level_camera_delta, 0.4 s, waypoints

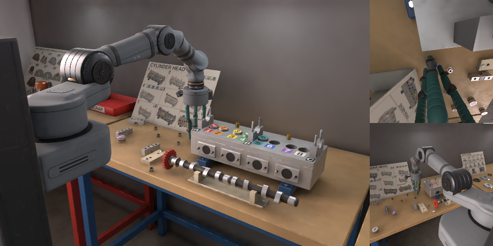R 43 504 1245, 0 100 1, -1 1 -100, 34. Base. Camera 1359, 0 34 94, 100 0 0

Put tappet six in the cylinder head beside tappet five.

R505349488500503500490 B500500500
